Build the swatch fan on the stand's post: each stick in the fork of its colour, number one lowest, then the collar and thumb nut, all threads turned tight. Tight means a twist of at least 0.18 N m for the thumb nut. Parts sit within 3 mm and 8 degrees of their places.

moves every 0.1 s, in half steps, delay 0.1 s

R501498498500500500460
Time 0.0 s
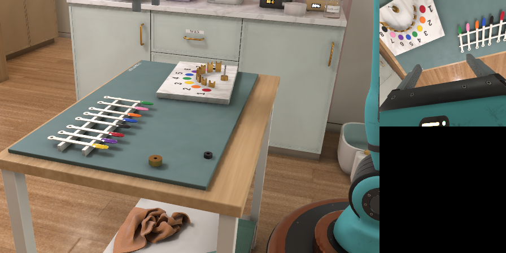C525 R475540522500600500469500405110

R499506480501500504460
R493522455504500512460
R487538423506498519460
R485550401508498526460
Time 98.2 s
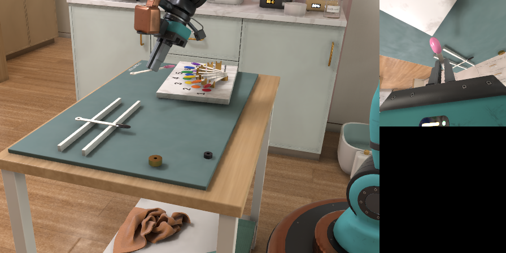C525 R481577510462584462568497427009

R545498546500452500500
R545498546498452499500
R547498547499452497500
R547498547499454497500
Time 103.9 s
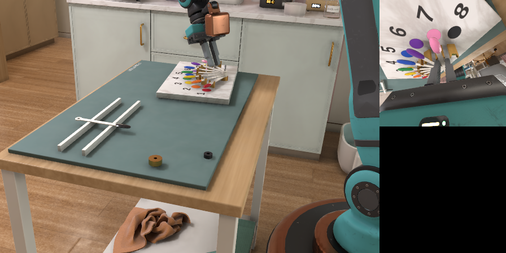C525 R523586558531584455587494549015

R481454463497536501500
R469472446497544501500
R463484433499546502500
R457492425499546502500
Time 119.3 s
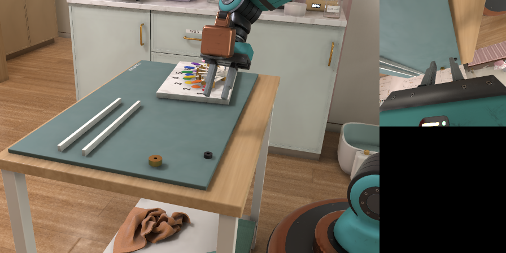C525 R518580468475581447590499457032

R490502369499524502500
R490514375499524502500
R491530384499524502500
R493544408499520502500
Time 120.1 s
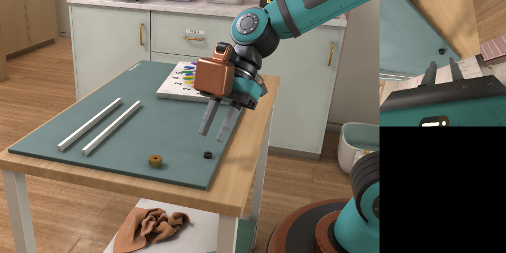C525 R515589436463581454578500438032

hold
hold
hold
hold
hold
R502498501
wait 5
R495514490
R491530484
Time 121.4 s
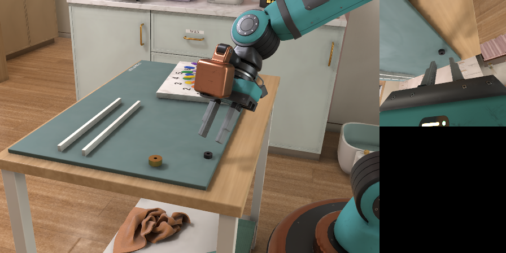C525 R515589436463581454578500438032

R490542481
R493540489
R498526493
R501512498
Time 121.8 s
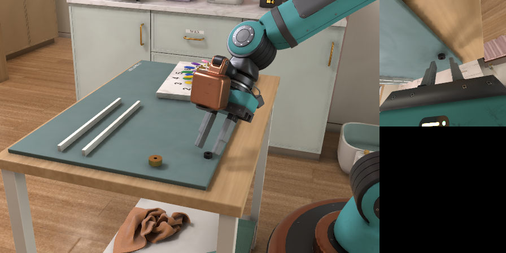C525 R513596433463581454578500438032

hold
R502498501500500500495
hold
R500498500500500500495
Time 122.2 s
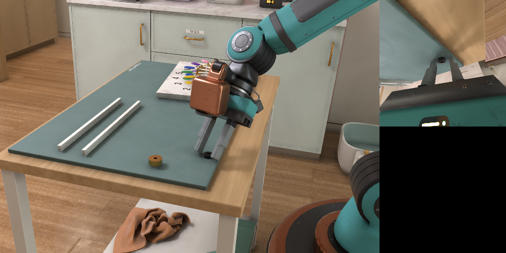C525 R513597433463581454578500438027

hold
R501498498500500500495
R503498499
R503498499500500500495
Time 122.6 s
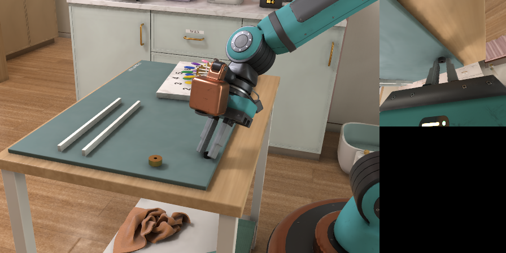C525 R513597433463581454578500438017

hold
hold
hold
R501476503500504500500
R502450507500508500500
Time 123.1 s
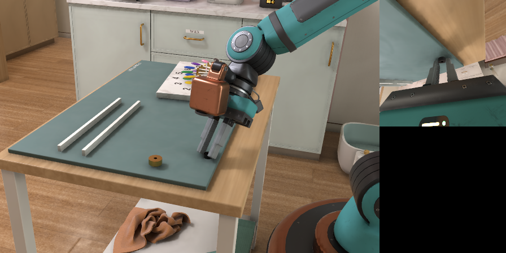C525 R513597433463581454578500438017

R500422517500522500500
R502410529500534500500
R501412545500542500500
R504424559500546500500
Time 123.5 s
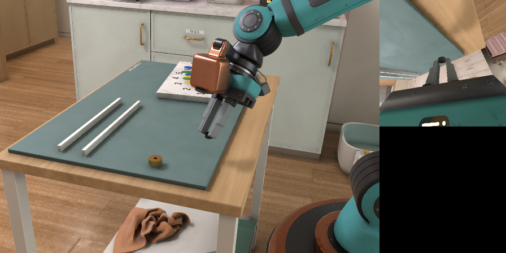C525 R513583437456581460567500425017

R504444576501546503500
R508462590502548501500
R511480604502548501500
R512490613500548500500
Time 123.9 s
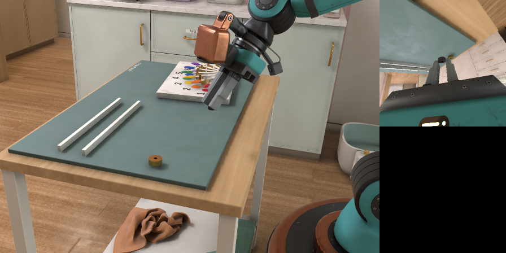C525 R514575451447580474544500410017

R515498618502548501500
R514500620502546501500
R516500621503546499500
R513500622503548499500
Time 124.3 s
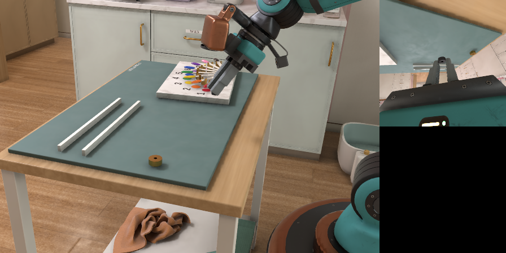C525 R517575471441580489518499402017

R515500623503548499500
R516502621502548501500
R518500621502548501500
R518500621502548501500
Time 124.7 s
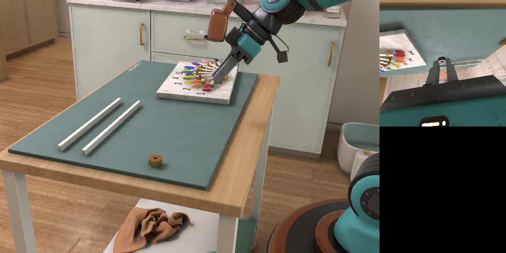C525 R520575492440580506490499401017

R518500621503548499500
R518500621501548498500
R518500621501548498500
R518500621501548498500
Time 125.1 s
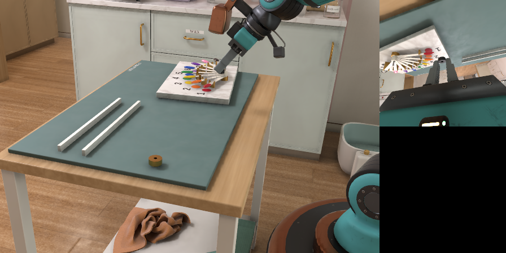C525 R523575512445581522462499407017

R520500620503548499500
R520502620503546499500
R521504618502546501500
R520506614502544501500
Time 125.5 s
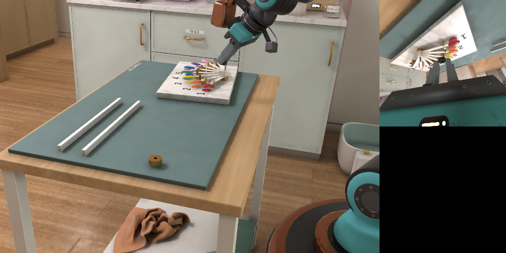C525 R526575533453581536439499421017

R518514598502540501500
R514518578503530499500
R509516546501518498500
hold
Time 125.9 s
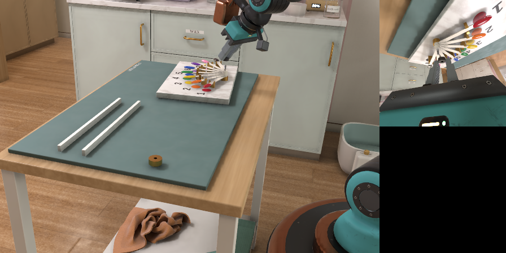C525 R529578547461580545425500434017

hold
hold
hold
hold
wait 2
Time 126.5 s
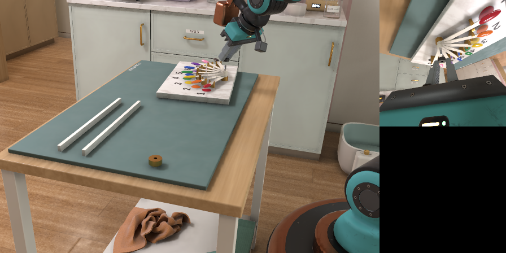C525 R529578548462581545424500435017

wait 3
R501504498
R501508498
R501512498
R501510498
R501512498
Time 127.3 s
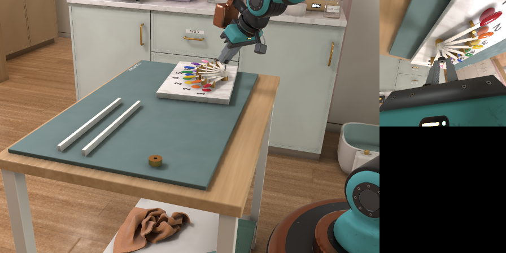C525 R529580548462581545424500435017

R501514498
R503518499
R503520499
R502518501
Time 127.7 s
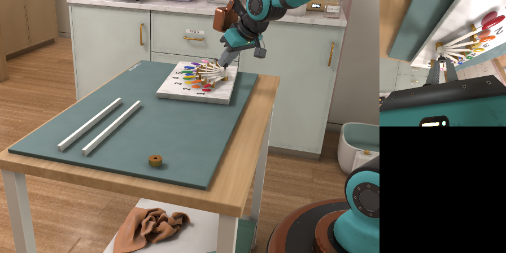C525 R529583548462581545424500435017

R500514500
R500508500
hold
hold
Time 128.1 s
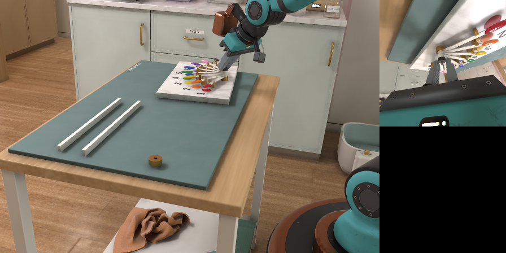C525 R529585548462581545424500435017

hold
R503498499500500500510
R503498499500500500509
hold
hold
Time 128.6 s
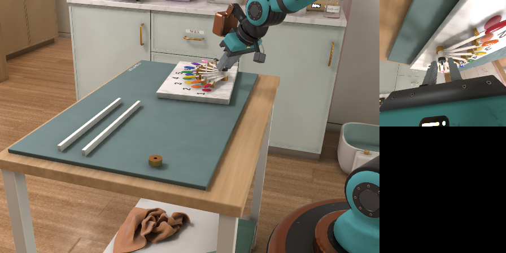C525 R529585548462581545424500435026

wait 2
R501476498500496500500
R498456493498490499516
R494446476498478495500
R487456455496468492500
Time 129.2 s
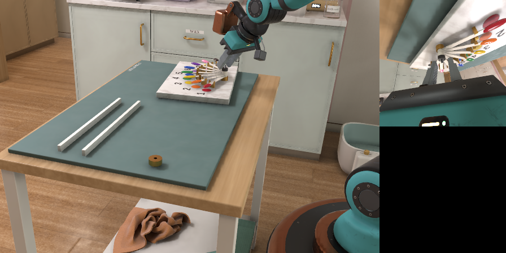C525 R529582548461581544425500434036

R478474432495460490500
R474488418496456488500
R471496411496454488500
R470500406496454488500
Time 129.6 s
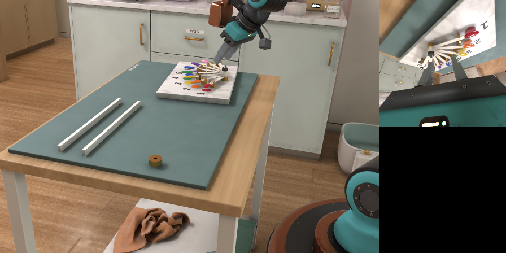C525 R525577536457585532443503418042

R469500404496454488500
R470502402496456488500
R472502402496454488500
R472502402494454487500
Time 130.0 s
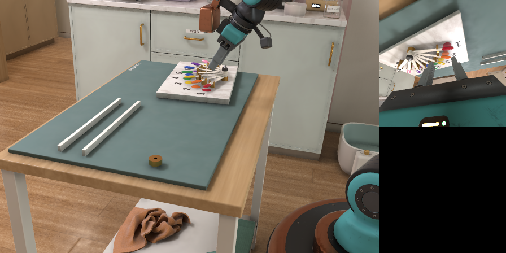C525 R519577520457588519467504406042

R473502405494454487500
R471502404494456487500
R473502405496456488500
R473502403496454488500
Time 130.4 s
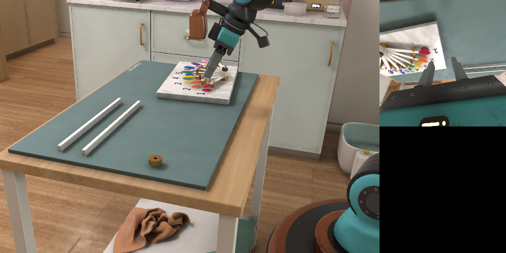C525 R514578504461592506494503400042

R473502403496454488500
R473502403496454488500
R473502405498456487500
R474500408504454489500
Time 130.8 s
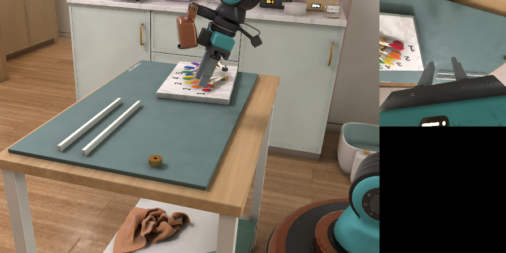C525 R509579488468595495521501402042

R473500409506454489500
R475500410508454490500
R473502409508456490500
R473502409508456490500
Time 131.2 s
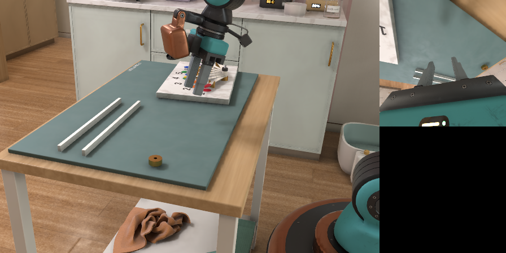C525 R504579473477597491546503411042

R473502409507456492500
R473502409507454492500
R473502409507454492500
R473500409508454490500
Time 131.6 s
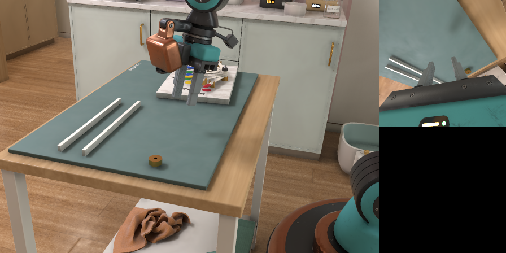C525 R499579457484598491568504427042

R474500412508456490500
R474502412510456491500
R474504414510456491500
R474508414510456491500
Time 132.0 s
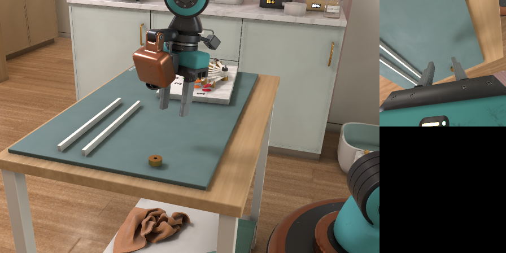C525 R494580442492599493585503447042

R474520418507456492500
R477532423507456492500
R482544438506462494500
R487544455506472496500
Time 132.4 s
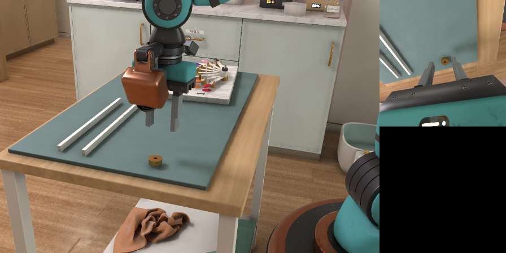C525 R490583430498600497595501468042

R494530476504484499500
R499514491
hold
R502498501
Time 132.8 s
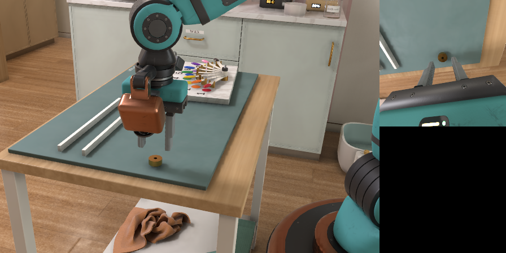C525 R488589424500600500598500481042

hold
hold
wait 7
R502518505
R502536505
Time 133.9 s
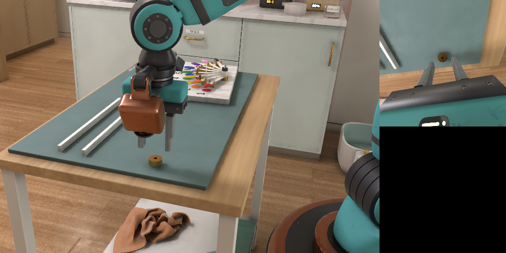C525 R488589424500600500598500481042

R502548505
R503542503
R502526501
hold
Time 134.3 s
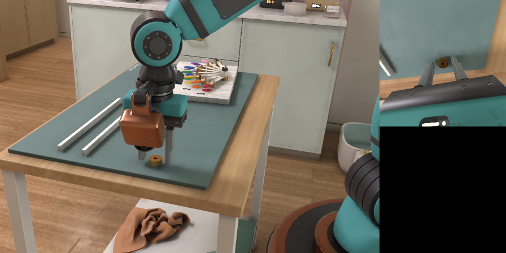C525 R488597425500600500598500481042

hold
R502498501500500500494
hold
hold
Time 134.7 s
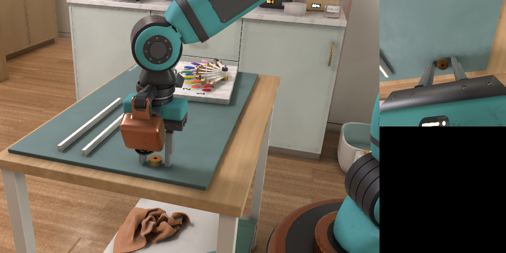C525 R488598425500600500598500481036

R502498501500500500494
hold
R502496501500500500494
hold
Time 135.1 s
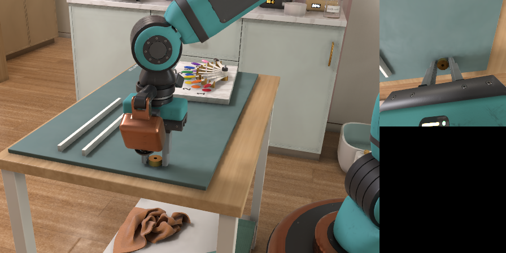C525 R488598425500600500598500481026

R502496501499500502494
hold
R502498501500500500494
hold
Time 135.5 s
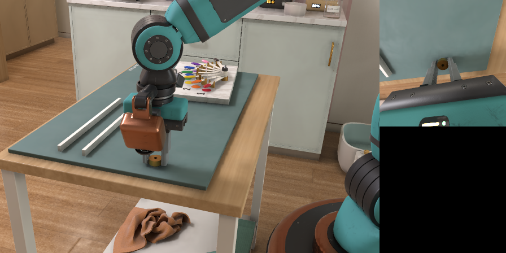C525 R488598425500600500598500481025

hold
hold
R503472503499498502500
R504444508499496502500
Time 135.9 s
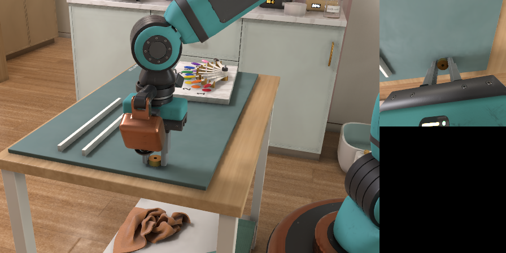C525 R488597425500600500598500481025

R510408520499494502500
R514390537500490500500
R524396564501486498500
R531414590501484498500
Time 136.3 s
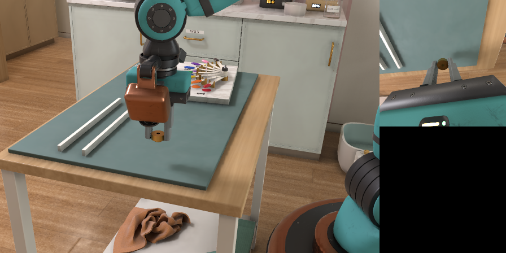C525 R490581430500600500599500487025

R538448612500486500500
R542474626502486501500
R546492632502488501500
R547498634503486499500
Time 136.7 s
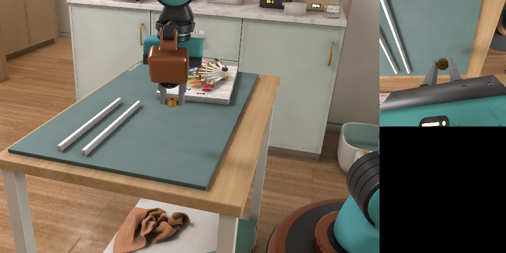C525 R497574450500600500600500495025

R548498632503488499500
R545500633503486499500
R545500633502488501500
R545500633502486501500
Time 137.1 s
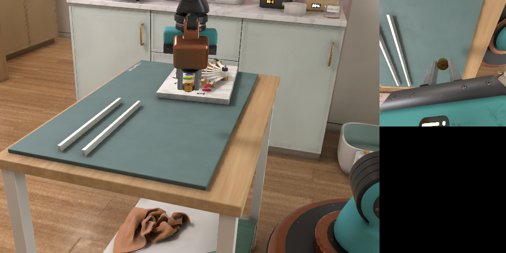C525 R504574470500600500600500502025

R546498632502488501500
R546500632503486499500
R545500633503488499500
R545500633503486499500
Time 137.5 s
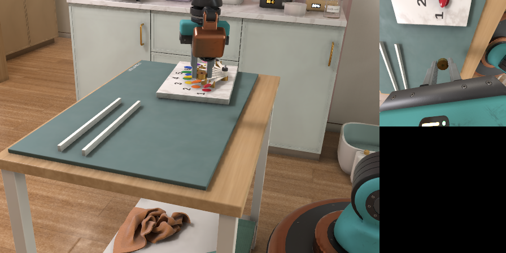C525 R512574492499600499599501510025

R545498633503488499500
R547498634503486499500
R547500634503488499500
R545500633503486499500
